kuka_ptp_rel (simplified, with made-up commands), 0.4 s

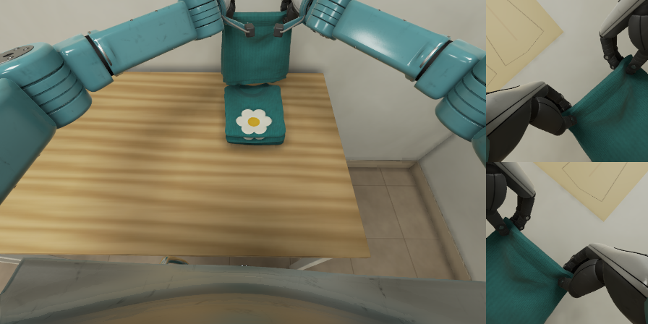R joints 82 18 -81 62 19 -36 67, 752 -81 1086, 54 14 -83, 82 12 56, 2, tips 17 42 122, 22 59 125, 4 59 125. L joints 81 15 -79 65 11 -48 74, 742 69 1088, 56 -6 -83, -83 1 -56, 2, tips 18 -41 123, 22 -59 126, 3 -57 125. Torso joints 362. Base. Camera 117 3 1402, 51 2 -86, 5 -100 0

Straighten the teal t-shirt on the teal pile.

R: PTP_REL {A1 1.84, A2 -4.87, A3 -0.12, A4 -11.11, A5 3.68, A6 5.58, A7 -3.93}
R: GRIP(0.0)
L: PTP_REL {A1 1.62, A2 -3.97, A3 0.65, A4 -9.80, A5 1.22, A6 5.56, A7 -2.54}
L: GRIP(0.0)
